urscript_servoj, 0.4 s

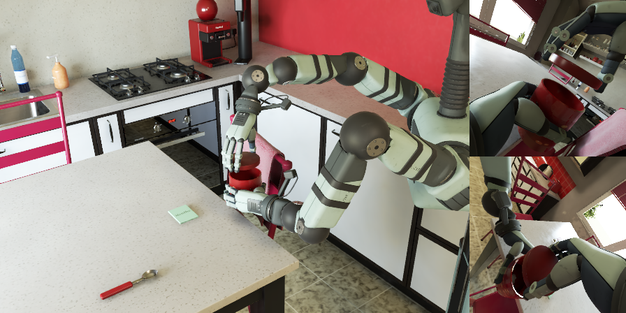R joints 127 -16 55 40 25 -56 -58, 553 172 1221, -2 3 -100, 34 94 2, 78, tips 13 -6 105, 18 85 105, 3 85 106, -10 83 102. L joints 133 25 -13 113 -69 21 13, 554 164 1140, 27 -95 -17, -96 -27 -1, 77, tips 12 7 104, 17 -85 105, 3 -81 106, -11 -83 102. Torso joints 789. Camera 355 1178 1758, 19 -87 -46, -98 -19 -4
servoj([2.2097, -0.2806, 0.9657, 0.6943, 0.4367, -0.9770, -1.0087]) # right
rq_move(7) # right
set_thumb([0.013, -0.006, 0.105]) # right
set_index([0.018, 0.085, 0.105]) # right
set_middle([0.003, 0.085, 0.106]) # right
set_ring([-0.010, 0.083, 0.102]) # right
servoj([2.3257, 0.4360, -0.2316, 1.9761, -1.1977, 0.3627, 0.2306]) # left
rq_move(11) # left
set_thumb([0.012, 0.007, 0.104]) # left
set_index([0.017, -0.085, 0.105]) # left
set_middle([0.003, -0.081, 0.106]) # left
set_ring([-0.011, -0.083, 0.102]) # left
set_torso([0.789])

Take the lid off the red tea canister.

servoj([2.2394, -0.2498, 0.9907, 0.6856, 0.5006, -1.0174, -1.0658]) # right
rq_move(50) # right
set_thumb([0.013, 0.012, 0.108]) # right
set_index([0.018, 0.073, 0.108]) # right
set_middle([0.003, 0.079, 0.106]) # right
servoj([2.3311, 0.4599, -0.2518, 1.9505, -1.1713, 0.3972, 0.2663]) # left
rq_move(59) # left
set_thumb([0.012, -0.032, 0.104]) # left
set_index([0.017, -0.067, 0.108]) # left
set_middle([0.004, -0.069, 0.105]) # left
set_ring([-0.011, -0.073, 0.103]) # left
